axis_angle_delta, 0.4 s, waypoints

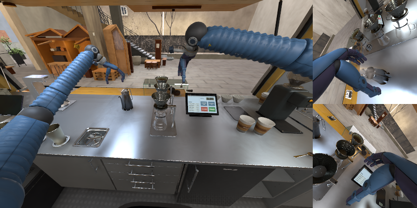R 712 -114 404, 0 0 -100, 100 0 0, 116, tips 15 -27 139, 23 111 142, 6 111 142, -11 111 137. L 865 375 313, -1 0 -100, -48 88 0, 96, tips 15 14 141, 23 -97 142, 6 -97 142, -10 -98 137. Camera 90 7 608, 84 4 -54, 5 -100 0

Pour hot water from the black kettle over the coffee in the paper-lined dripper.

right rotation: 0.88 -0.47 0.00 0.1
left position: 5.4 -1.9 -4.5; rotation: 0.01 -0.01 -1.00 23.3; gripper: 9.6; thumb: 0.0 0.0 0.0; index: 0.0 0.0 -0.1; middle: 0.0 0.0 0.0; ring: 0.0 0.0 0.0
